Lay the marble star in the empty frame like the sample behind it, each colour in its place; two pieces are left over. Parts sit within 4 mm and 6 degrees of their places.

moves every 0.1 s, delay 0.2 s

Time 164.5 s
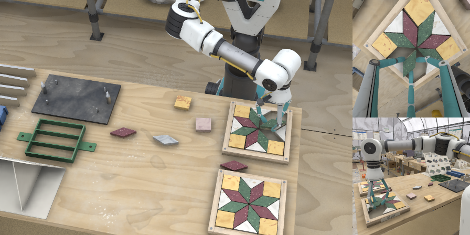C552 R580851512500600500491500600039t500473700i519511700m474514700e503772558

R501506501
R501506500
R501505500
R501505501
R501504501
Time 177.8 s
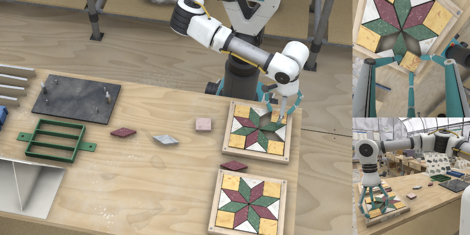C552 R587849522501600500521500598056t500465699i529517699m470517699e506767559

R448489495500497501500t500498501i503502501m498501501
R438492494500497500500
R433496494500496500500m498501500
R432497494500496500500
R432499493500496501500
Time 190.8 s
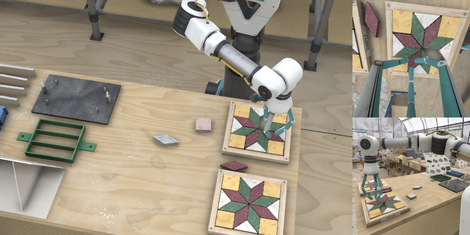C552 R574845494500600500561500579018t500484699i514508698m487508699e510770557

R471500453500504500500t500499501
R474504457500504501500t500505498i493496498m507496498
R478509463499504501500t500501500i499500500m501500500
R485512474499503501500t500505498i495497498m505498498
R491514485499503501500t500498501i502501501m497502501
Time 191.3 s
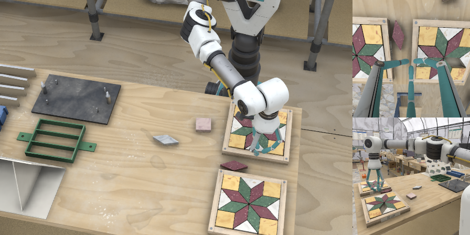C552 R563846477500600501566499576008t500489698i509505698m491505698e518778555

R496510494m498501501
hold
hold
hold
hold
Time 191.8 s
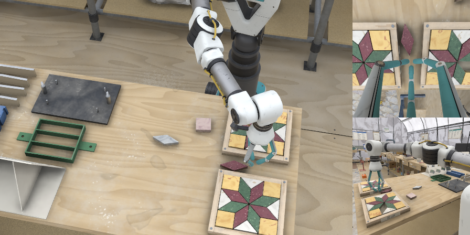C552 R560850473500600500568500574013t500487699i511506699m489506699e521782554

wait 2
R500499501
R499501500
R499509500
R500517500
R500519501
R500516501
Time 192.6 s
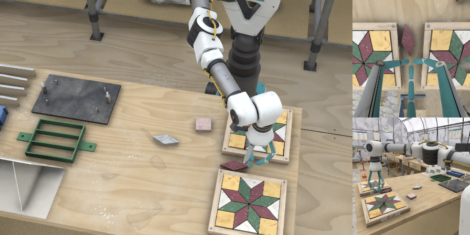C552 R560854473500600500567500574013t500487699i511506699m489506699e521783553

R497509502
R494504503
R489501504
R486499505
R482499505
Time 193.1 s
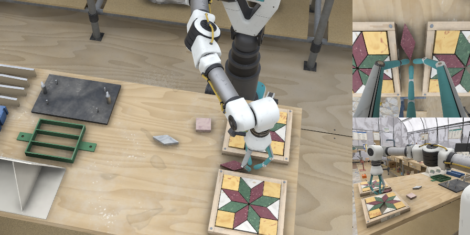C552 R557858473500600500567500574013t500487699i511506699m489506699e518784553

R480499505
R478499505
R478499506
R478499506
R478499506i500500501
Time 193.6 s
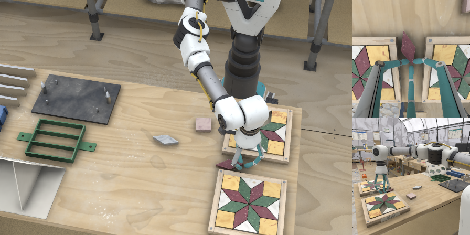C552 R548858475500600500568500574013t500487699i511507699m489506699e508782555

R481499505
R485498504
R492493503500500500500t500499501
R497487502
R500480501i500500499
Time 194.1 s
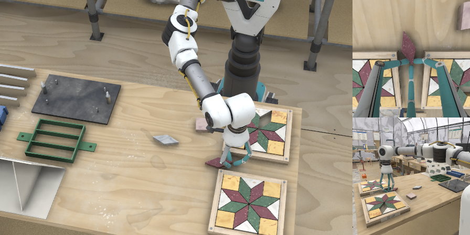C552 R541857477500600500567500574014t500486699i512507700m489506699e500781556

R501477501
R502482501t500501499
hold
hold
hold
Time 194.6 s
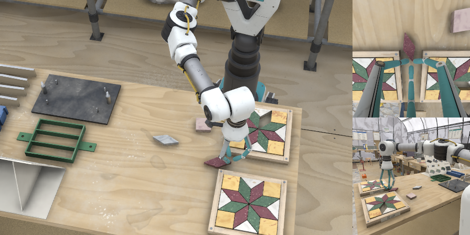C552 R541850477500600500568500574013t500487699i512507699m489506699e500778557

R495497501500505500500t500496500i503501500m497502500
R488496500500510500500t500491500i508504500m492505500
R478497500500515500500t500486500i512507500m487507500
R473498500500518500500t500484500i514509500m485509500
R475500500500518500500t500488500i511507500m488506500
R481501500500515500500
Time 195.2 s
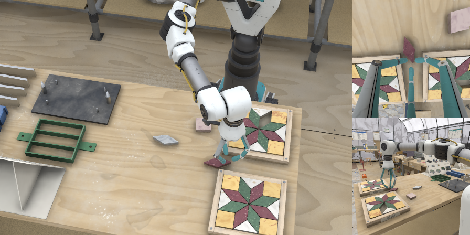C552 R536850477500600500576500565036t500475699i521512699m479512699e496777558

R491501501500509500500
Ri501500500
hold
R501499501
hold
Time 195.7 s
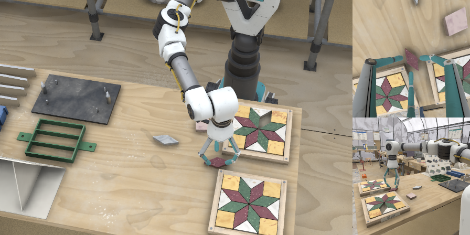C552 R530850477500600500586500552056t500466699i530517699m470517699e493777559

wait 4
R503509501
R504518501
R504522501
R502517501500501500500
R501509501
hold
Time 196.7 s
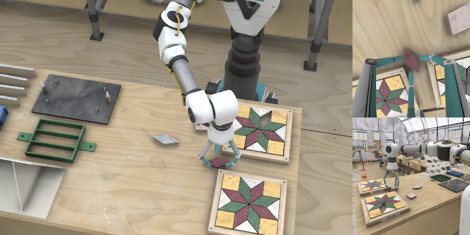C552 R531856477500600500585499552056t500466699i530517699m470517699e493781558

hold
hold
hold
Rt500505500i495497500m505498500
Rt500511500i491495500m509495500
Rt500503499i496498499m504498499
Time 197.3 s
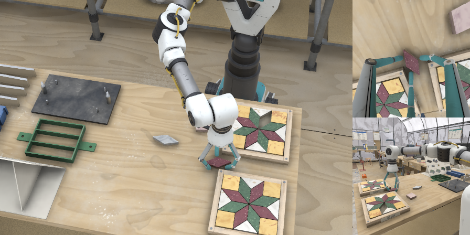C552 R531857477500600500586500551050t500469699i527516699m472516699e493781558

Rt500507499i490494498m510495498
Rt500507498i490494497m510495497
hold
Ri490494497
hold
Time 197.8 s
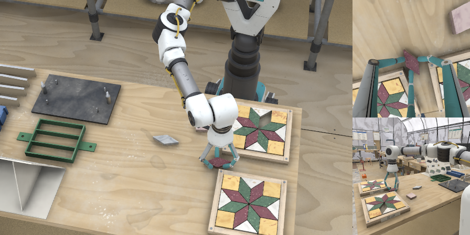C552 R531858477500600500586500551039t500474699i523514699m478512698e493781558

hold
R501493501
R501485501
R501474501
R504467502499499501500m509498499
R512466511499495501500
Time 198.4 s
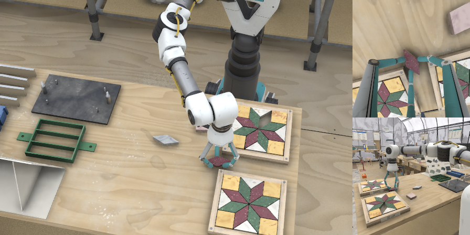C552 R530852477500600500586500551039t500474699i523514699m478512698e493779558

R523470522500489500500e498480506
R531478531500484500500e495479507
R536486536501481500500e495485507
R539493539501479500500e496489505
R540496540501479500500e498493503
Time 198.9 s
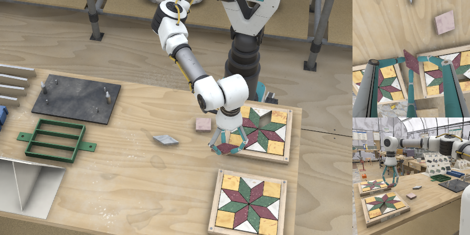C552 R539843485500600499577501564039t500474699i524514699m478512699e492770561

R540498540500478500500
R540498539500478500500
R540499539500478500500
R540500540501478500500
R540502540501478500500
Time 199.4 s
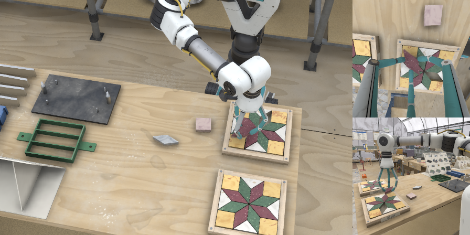C552 R557842501500600499552501585039t500474699i524514699m478512699e492767562

R539503539501478500500m509499498
R536506536500479500500
R531509531500479499500
R522513522500481499500
R514514513501485499500i489495498m509498497
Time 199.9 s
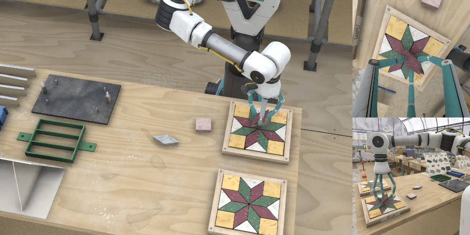C552 R574845517500600499519501598039t500475699i524514699m479513699e496766561

R507510506501490500500
hold
Ri487494497m508497498
hold
hold
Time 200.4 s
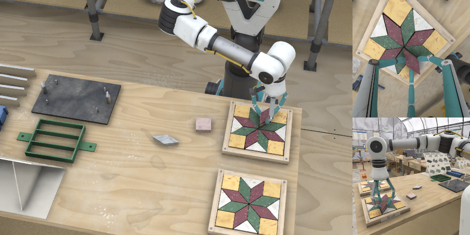C552 R576848519500600500508500600039t500475698i525514700m479513699e497769560

Rt500504499i488495497
hold
hold
R501500500499501500500
R502501500
R502502500499502500500
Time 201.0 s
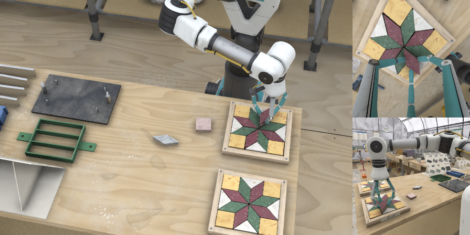C552 R576849519500600500508500600039t500475698i524514700m479513699e497769560

R502504500
R502505501
R502506501
R501505501
Ri488494496m508499498
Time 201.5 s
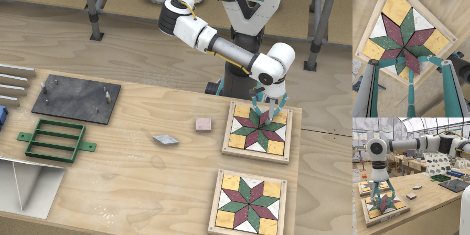C552 R576851519501600499510501600039t500475698i524514700m479513699e497769560

hold
hold
hold
Rt500502500i494497499m504499499
Rt500499500i500500501m501500500
Ri501500500m499501500
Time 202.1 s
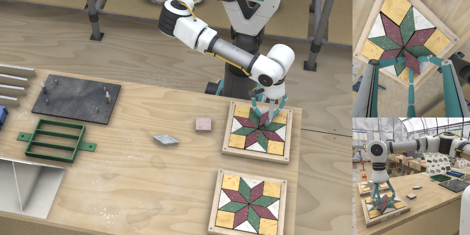C552 R576852519501600499510501600039t500475698i524514699m478513699e497770560

Rt500499500i501500500
Ri500500499
Rt500498500m498501500
hold
Rt500498501m498501501
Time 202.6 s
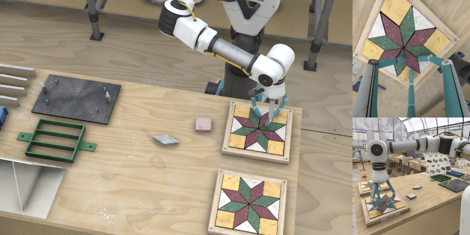C552 R576851519500600499510501600042t500474699i525515699m477514699e497770560

hold
Rt500499501
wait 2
R502490501t500494500i505503501m495502500
R502481501t500489500i509505501m490505500
R501471502496500498500t500484500i514508501m486508500
R500466503491500496500t500483500i515509500m485509500
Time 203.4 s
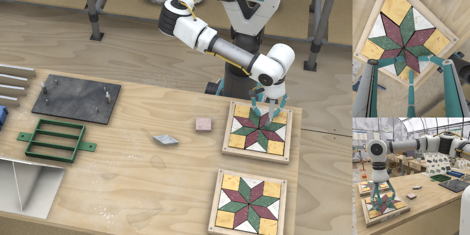C552 R576848519501600499510501600060t500463700i532518700m469518700e497769560

R499461504485500494500e475472518
R499457505482500492500
R500455505481500491500
R499456505480500491500
R499456504480500491500
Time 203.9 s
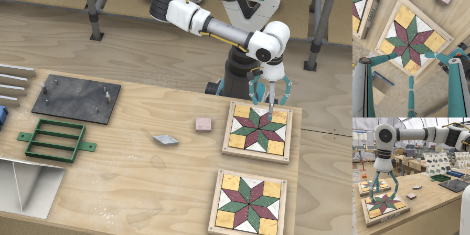C552 R577833519509597479511520597089t500449700i544526700m456525700e488758568

R500457505480500491500
R500460505481500491500
R500465504481500491500
R500473504483500492500
R501480504486500494500
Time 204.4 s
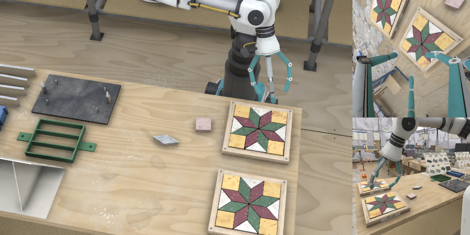C552 R576815519520585451515546587089t500449700i544526700m456526700e477749578

R501488503491500496500
hold
hold
hold
hold
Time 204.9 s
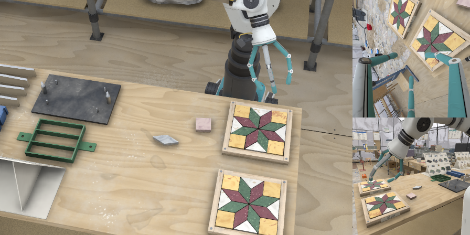C552 R576809519525576441518557580089t500449700i544526700m456526700e473747583

hold
hold
hold
hold
hold
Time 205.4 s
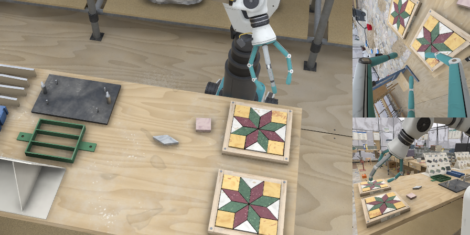C552 R576809519525576441518557580089t500449700i544526700m456526700e473747583

hold
hold
hold
hold
hold
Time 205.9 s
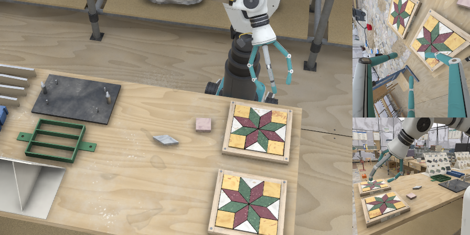C552 R576809519525576441518557580089t500449700i544526700m456526700e473747583

done
